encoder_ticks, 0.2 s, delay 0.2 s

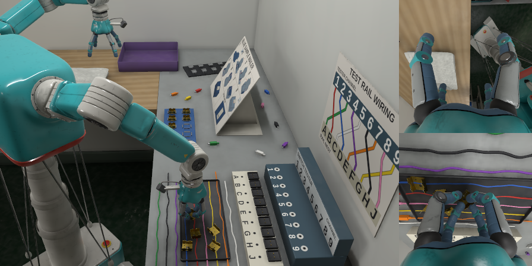R joints 46 124 -96 109 111 -42 -20, 177 -644 42, 0 0 -100, 100 7 0, 22, tips 0 -17 124, 11 0 120, 0 18 123, -11 0 120. L joints 101 43 -68 99 -72 98 -11, 410 87 276, 0 0 -100, 0 -100 0, 126, tips 0 73 123, 73 0 123, 0 -73 123, -73 0 123. Torso joints 490. Base. Camera -362 -1168 870, 60 55 -58, 69 -73 2
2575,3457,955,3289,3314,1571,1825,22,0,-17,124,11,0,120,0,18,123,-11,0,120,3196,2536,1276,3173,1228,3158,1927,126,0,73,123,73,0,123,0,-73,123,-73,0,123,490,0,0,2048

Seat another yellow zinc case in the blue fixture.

2599,3399,1091,3376,3202,1464,1972,7,0,-11,121,10,0,120,0,8,119,-10,0,120,3196,2536,1276,3173,1228,3158,1927,126,0,73,123,73,0,123,0,-73,123,-73,0,123,490,0,0,2048
